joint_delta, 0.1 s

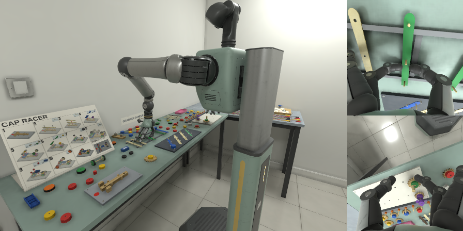R joints 114 90 -121 126 -84 -4 41, 348 -442 113, 1 0 -100, 11 99 0, 41, tips 0 -31 145, 23 102 129, 0 28 146, -23 102 129. L joints 97 20 -129 92 -57 5 -98, 523 150 4, -2 7 -100, 19 -98 -7, 12, tips 0 17 129, 23 -102 129, 0 -13 131, -23 -102 129. Torso joints 743. Base. Camera -343 751 460, 69 -67 -27, -70 -71 -1

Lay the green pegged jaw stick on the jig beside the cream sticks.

R500500500500500500500501t500500500i500501500m500500500r500501500 L506501503505495503503488t500499498i500506505m500504497r500506505 B500500500
